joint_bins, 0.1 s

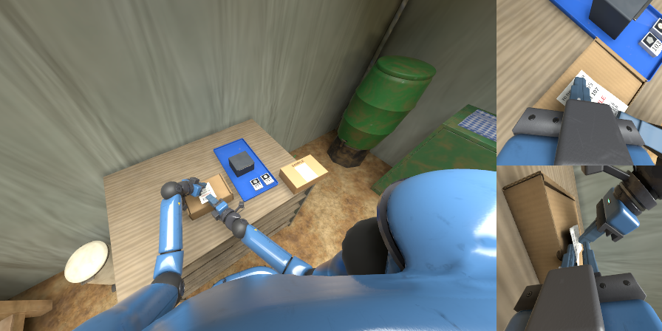R joints -34 -10 94 -48 -8 -38, 508 46 898, 87 46 -20, 20 5 98, 16. L joints -6 10 93 -155 71 140, 597 68 891, 46 -46 -76, -71 -70 0, 0. Torso joints 712. Base. Head -17 52. Camera 100 -22 1631, 59 -18 -79, -29 -96 0

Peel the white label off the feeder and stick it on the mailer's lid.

128 127 129 127 128 129 44 128 128 128 128 128 128 0 128 128 128 128 128 128
